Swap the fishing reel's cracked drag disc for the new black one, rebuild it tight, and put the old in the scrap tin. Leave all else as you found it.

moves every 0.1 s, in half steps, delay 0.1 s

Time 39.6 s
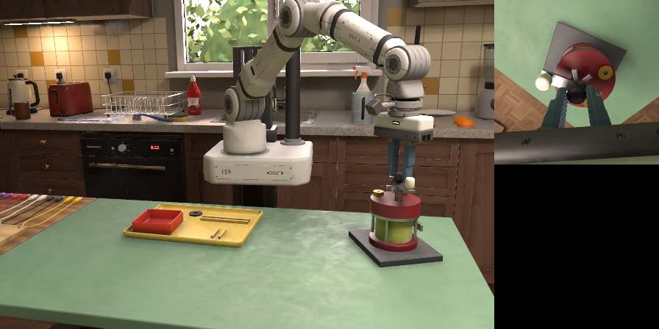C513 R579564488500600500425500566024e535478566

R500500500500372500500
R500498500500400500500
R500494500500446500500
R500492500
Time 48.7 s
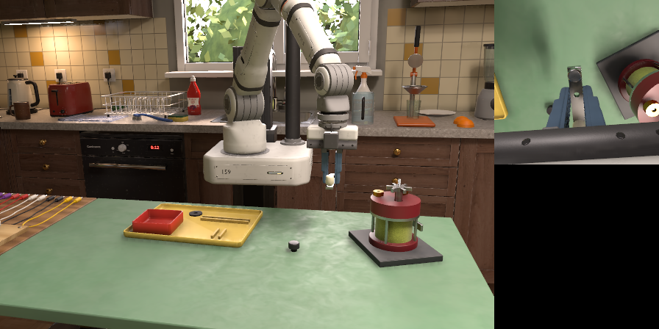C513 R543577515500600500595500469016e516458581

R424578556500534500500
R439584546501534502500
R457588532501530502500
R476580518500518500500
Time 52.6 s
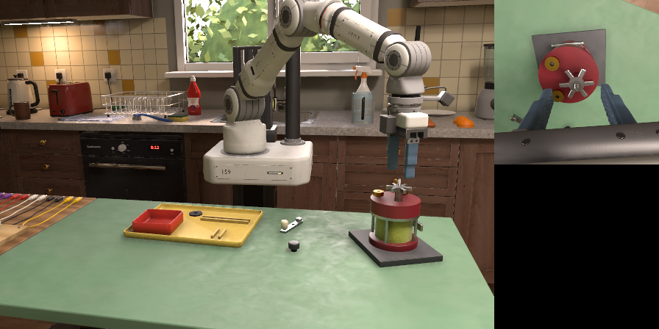C513 R579562488500600500517500401060e535478566

hold
R500524500
R500548500500498500500
R500550500
R500530500
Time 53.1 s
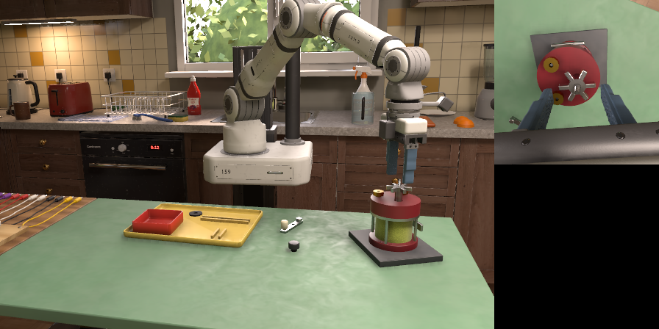C513 R579568488500600500518500402060e536480565

R500514500
R500508500
hold
hold
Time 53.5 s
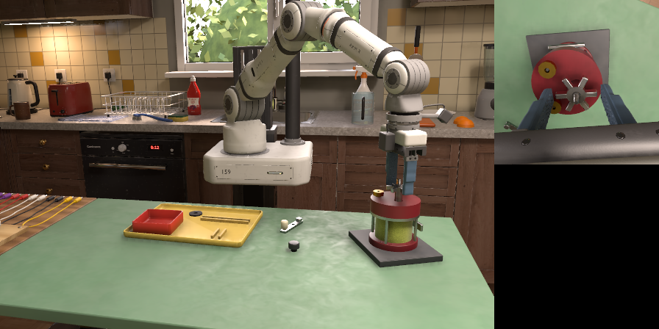C513 R579571488500600500518500402060e536481564

R501498502500500500460
R500498500500500500460
R500498500500500500460
R498498501500500500460
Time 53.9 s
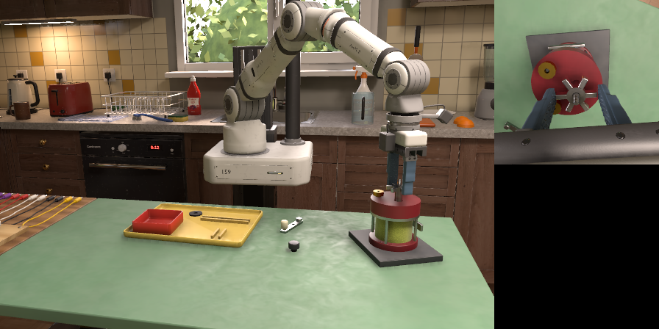C513 R579571488500600500518500402051e536481564

R500498500500500500490
R500498500498500501490
R500498500498500501490
hold
hold
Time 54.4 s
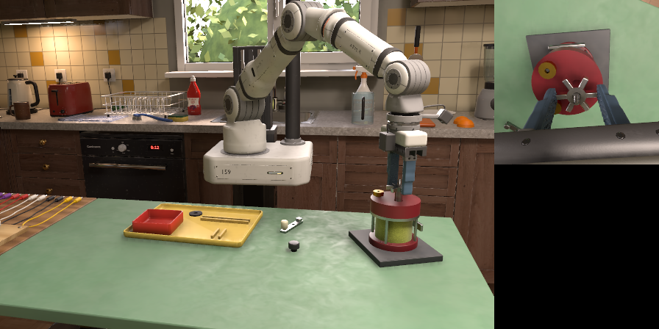C513 R579571488500600500518500402051e536481564

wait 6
R500496500500450500500
R500496500500402500500
R500496500499374498500
R500496500502374499500
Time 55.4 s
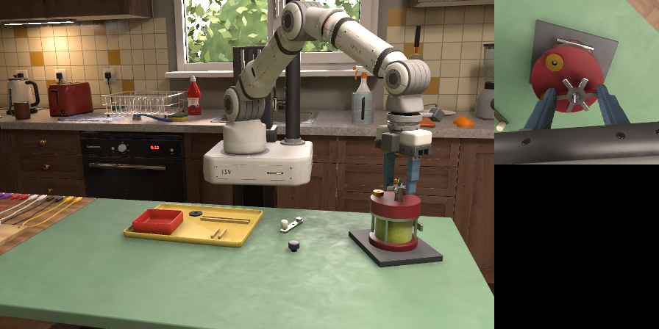C513 R579571488500600500566500425051e536481565

R500496500502374499500
R500496500500374500500
R500496500500374500500
R500496500500374500500
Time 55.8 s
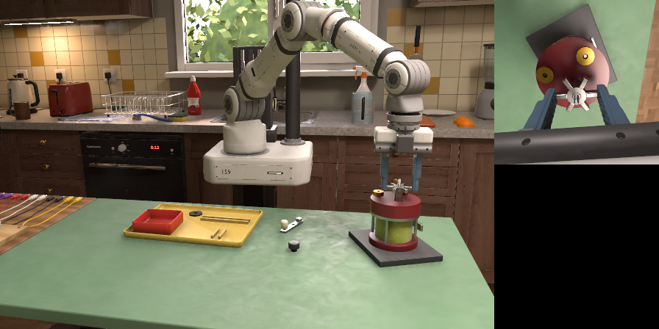C513 R579571488500600500600500492051e536481565

R500496500502374499500
R500496500502372499500
R500496500502374499500
R500496500501374497500
